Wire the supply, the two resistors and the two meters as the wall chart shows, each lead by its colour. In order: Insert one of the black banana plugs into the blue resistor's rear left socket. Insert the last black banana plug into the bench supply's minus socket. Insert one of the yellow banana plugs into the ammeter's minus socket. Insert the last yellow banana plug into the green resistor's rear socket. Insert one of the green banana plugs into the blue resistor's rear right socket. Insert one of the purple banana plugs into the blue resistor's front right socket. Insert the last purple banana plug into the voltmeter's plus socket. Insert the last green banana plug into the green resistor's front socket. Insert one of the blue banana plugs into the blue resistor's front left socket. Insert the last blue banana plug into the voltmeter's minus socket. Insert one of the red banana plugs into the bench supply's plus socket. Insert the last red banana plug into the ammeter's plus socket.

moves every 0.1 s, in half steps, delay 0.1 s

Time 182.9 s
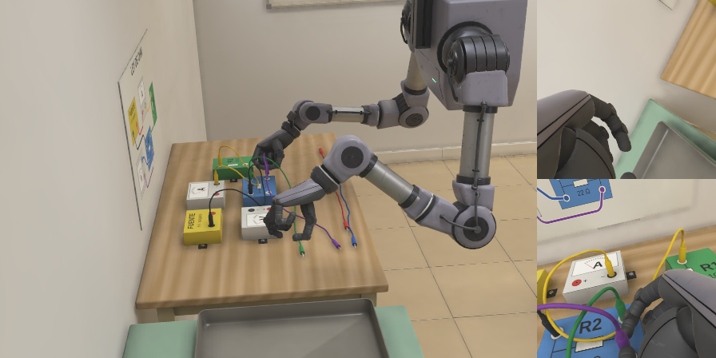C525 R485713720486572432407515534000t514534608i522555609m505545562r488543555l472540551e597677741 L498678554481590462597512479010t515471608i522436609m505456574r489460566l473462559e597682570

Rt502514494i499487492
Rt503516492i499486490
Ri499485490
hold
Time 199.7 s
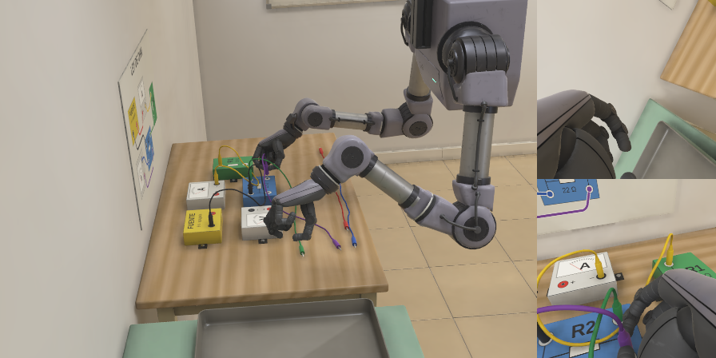C525 R485713719479580443413511547000t515534608i522555610m505545562r488544555l472541551e598681731 L498678554481590462597512479010t515471608i522436609m505456574r489460566l473462559e596682570

Rt502509496i499491494
R502504499t502511495i499489493
Rt502513494i499488492
R503504500t503514493i499486491
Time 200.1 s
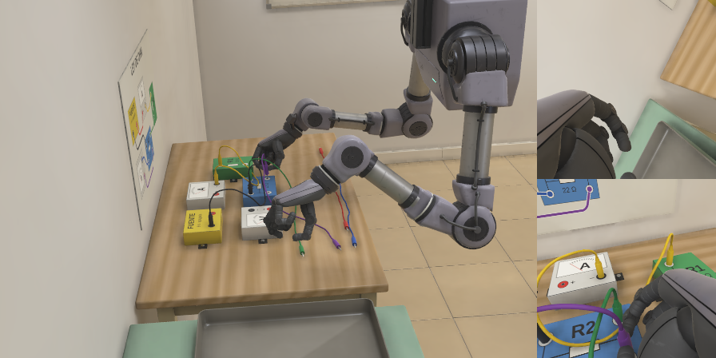C525 R485713719479580443413511547000t515534608i522555610m505545562r488544555l472541551e598681731 L498678554481590462597512479010t515471608i522436609m505456574r489460566l473462559e596682570

Rt503516493i499485490
R501506502t503517492i499484489
R501508502
R503512500
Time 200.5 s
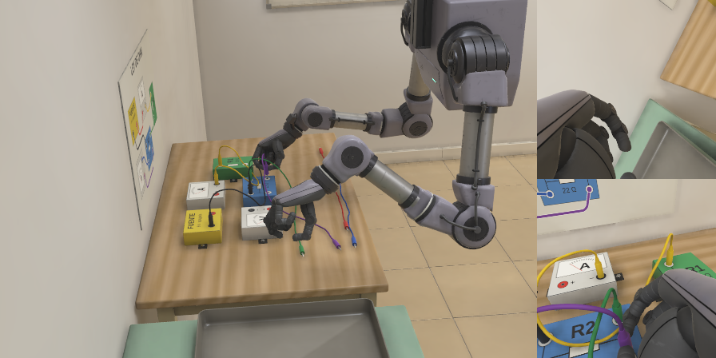C525 R485713719479579443413511547000t515534608i522555610m505545562r488544555l472541551e598681731 L498678554481590462597512479010t515471608i522436609m505456574r489460566l473462559e597682570

hold
hold
hold
hold
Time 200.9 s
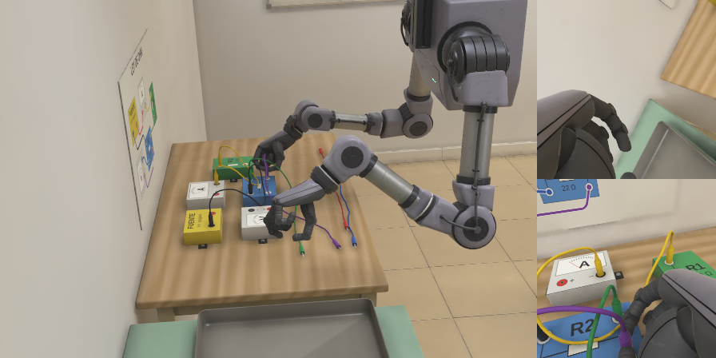C525 R485714719479580443413511547000t514535608i522555610m505545562r488544555l472541551e599682730 L498678554481590462597512479010t515471608i522436609m505456574r489460566l473462559e597682570

hold
hold
R502508499
R502514499
R503516498
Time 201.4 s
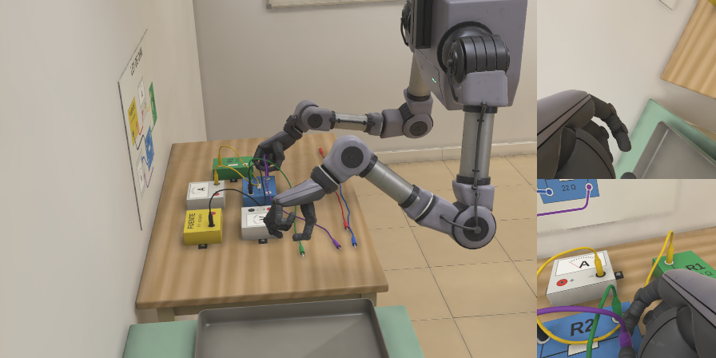C525 R485714719479579443413511547000t514535608i522555610m505545562r488544555l472541551e599682730 L498678554481590462597512479010t515471608i522436609m505456574r489460566l473462559e596682570

R504516499
hold
R504512499499500498500
R504510499
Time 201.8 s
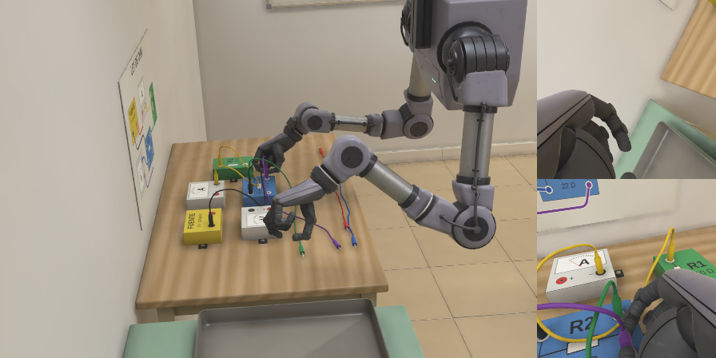C525 R485715719479579443413511547000t514535608i522555610m505545562r488544555l472541551e599682730 L498678554480590462597512479010t515471608i522436609m505456574r489460566l473462559e596682570

hold
hold
hold
hold
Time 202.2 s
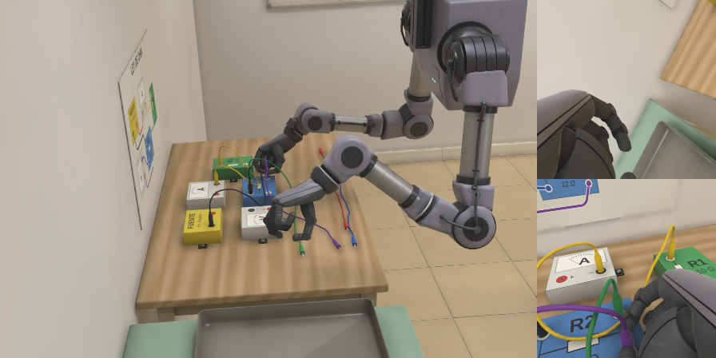C525 R485716719479579442413511547000t514535608i522555610m505545562r488544555l472541551e599682730 L498678554481590462597512479010t515471608i522436609m505456574r489460566l473462559e597682570

hold
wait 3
R503502500t503510496i499490494
R500498500t501502499i500498499
Rt500499500i500501500
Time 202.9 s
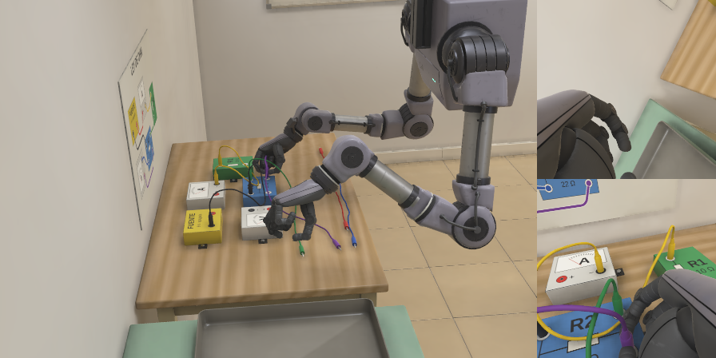C525 R485716719479579442413512547000t514535608i522555610m505545562r488544555l472541551e599682730 L498678554481590462597512479010t515471608i522436609m505456574r489460566l473462559e596682570

R500500500
R500498500t500499500i500501500
R500490500t500499500i500501500
R503472500496506498500t500495500i500504500
R504458502490510497500t502503500i500499499m500499512r501496511l501497509
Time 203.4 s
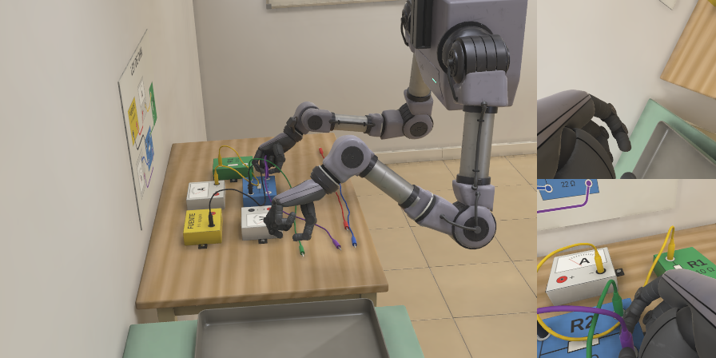C525 R485715719480579443413512547003t514533608i522557610m505545562r488544555l472541551e599682730 L498678554481590462597512479010t515471608i522436609m505456574r489460566l473462559e596682570

R504468502t502506500i500499499
R500486500496502498500t501506500i500499500
R499498498t500504500
R500502500500500500500t500503500
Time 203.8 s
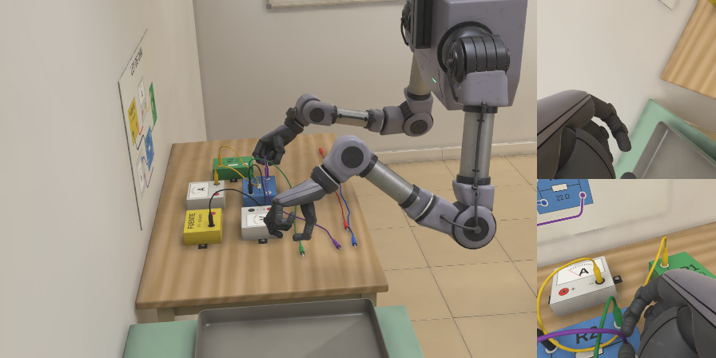C525 R486709719478577440415516551000t515537608i522557609m505544574r489539566l473538559e599681732 L498678554481590462597512479010t515471608i522436609m505456574r489460566l473462559e596682569

R500504500t500503500
R500504500t500504500
R500504500t500504500
R500504500t500504500
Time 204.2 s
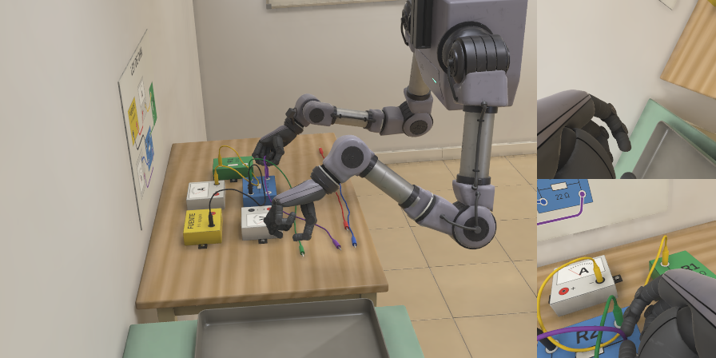C525 R485709719478577440415516551000t515540608i522557610m505544574r489540566l473538560e599681732 L498678554481590462597512479010t515471608i522436609m505456574r489460566l473462559e596682570

R500510500t500504500
R502514499t500504500
R504518499t500499500i500499500
R506524498t501506496i500492496m500500499r500501499l500500499
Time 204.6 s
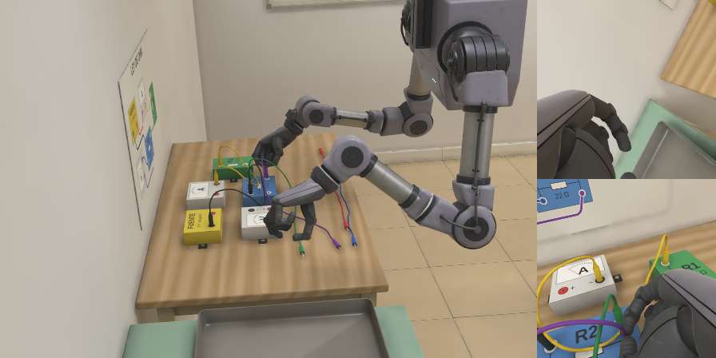C525 R485710719478577440415515551000t516544608i522558610m505544574r489540566l473538560e599681732 L498678554481590462597512479010t515471608i522436609m505456574r489460566l473462559e597682570

R508528497t502513492i499486491m500500497r500500497l500500497
R510532497t502518490i498482489
R512536499m500500497r500500497l500500497
R512538496m500500497r500500497l500500498
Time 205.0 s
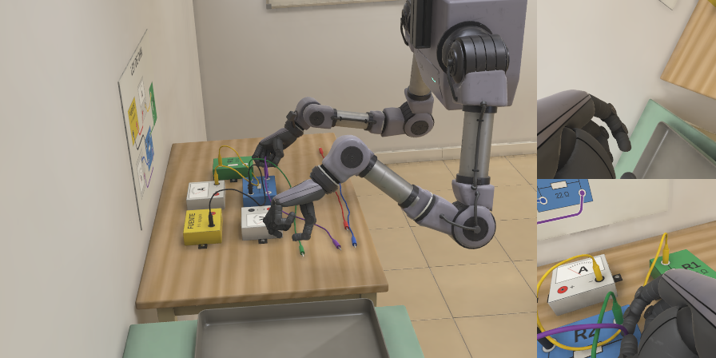C525 R485711719477577440415514551000t517544605i522556607m505544572r489540564l473538557e600681731 L498678554480590462597512479010t515471608i522436609m505456574r489460566l473462559e597682570

Ri499485492m500500497r500500497l500500498
R510530497m500500497r500500497l500500498
Rt502517493m500500497r500501497l500501498
Rm500500497r500501497l500501498
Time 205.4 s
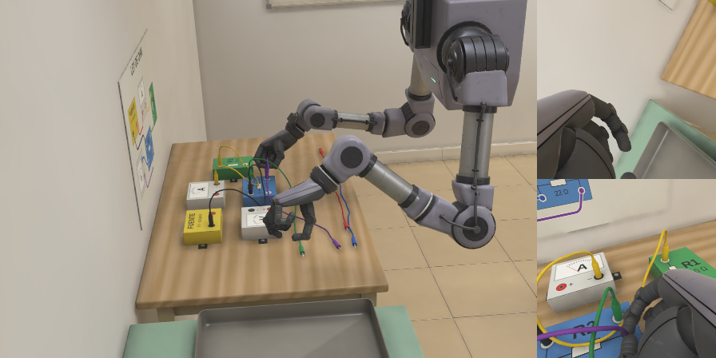C525 R486712719477577440415514551000t517544604i522555606m505544568r489540560l473538555e601681731 L498678554480590462597512479010t515471608i522436609m505456574r489460566l473462559e597682570

Rm500500497l500501498
Rm500500497r500501498l500501498
Rm500501498
Rr500502499l500501499
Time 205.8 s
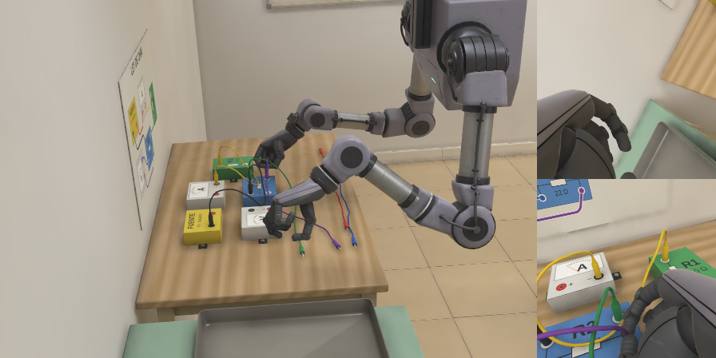C525 R486712719477577440415514551000t517544604i522555606m505544564r488541557l472539552e601681731 L498678554480590462597512479010t515471608i522436609m505456574r489460566l473462559e597682570

Rm500501499
hold
hold
hold
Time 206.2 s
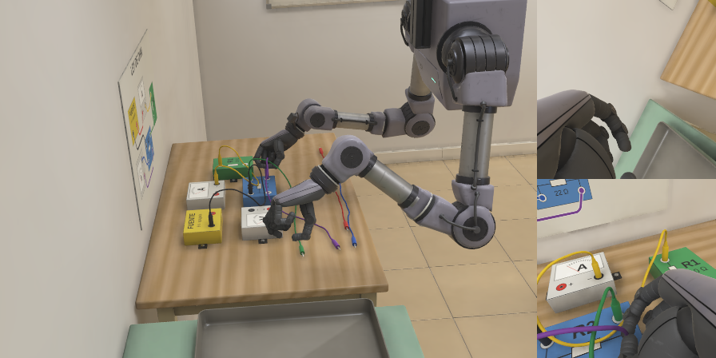C525 R486712719477577440415514551000t517544604i522555606m505545563r488543556l472540551e601681731 L498678554480590462597512479010t515471608i522436609m505456574r489460566l473462559e597682570

hold
hold
R503518498t502517492
R499506498t501512495i499489495m500499502r500499502l500500501
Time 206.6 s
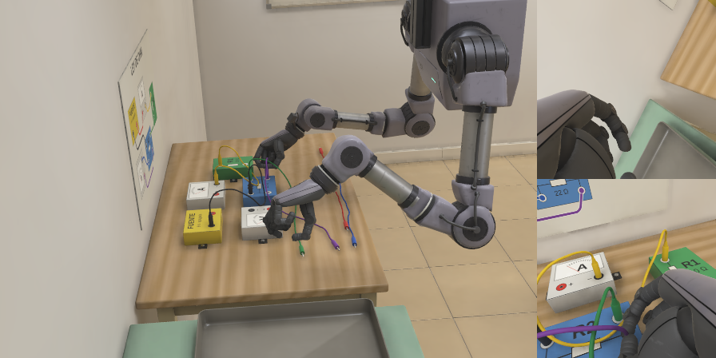C525 R486712719477577440415514551000t517544604i522555606m505545562r488543556l472540551e601681731 L498678554480590462597512479010t515471608i522436609m505456574r489460566l473462559e597682570

R500502500t500499501i500499500m500498507r500499505l500499504
R500500503t499487503i501507502m500499507r500496507l501498506
R505490514t499485503i501509502m500499508r500498508l500499505
R510476525502500499500t499485502i501509502m500500506l500499504
